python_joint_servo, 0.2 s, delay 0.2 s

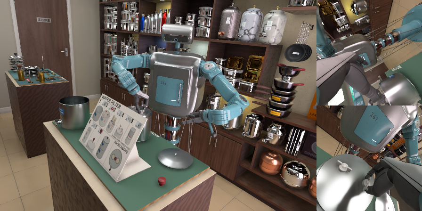R joints 96 9 -100 62 -47 89 78, 439 -23 195, 0 -1 -100, -88 47 0, 7, tips 3 31 122, 19 60 125, 6 45 64. L joints 43 51 -36 80 -49 108 11, 392 238 195, 14 -92 -37, 99 14 3, 71, tips 16 12 123, 15 -105 124, 6 -44 74. Torso joints 382. Base. Camera 1392 563 632, -84 -42 -34, -47 88 7
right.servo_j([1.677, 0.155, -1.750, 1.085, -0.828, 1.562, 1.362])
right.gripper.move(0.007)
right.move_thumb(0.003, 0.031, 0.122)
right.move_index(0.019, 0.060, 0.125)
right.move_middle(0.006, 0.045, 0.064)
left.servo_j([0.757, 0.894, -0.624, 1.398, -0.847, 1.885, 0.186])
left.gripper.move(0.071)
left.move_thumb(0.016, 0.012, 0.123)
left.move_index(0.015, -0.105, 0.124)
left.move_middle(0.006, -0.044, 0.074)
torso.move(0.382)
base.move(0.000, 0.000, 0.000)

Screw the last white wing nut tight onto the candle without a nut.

right.servo_j([1.684, 0.237, -1.747, 1.198, -0.822, 1.402, 1.544])
right.gripper.move(0.000)
right.move_thumb(0.015, 0.045, 0.120)
right.move_index(0.018, 0.048, 0.120)
right.move_middle(0.006, 0.046, 0.063)
left.servo_j([0.759, 0.893, -0.625, 1.392, -0.848, 1.889, 0.183])
left.move_thumb(0.015, 0.011, 0.123)
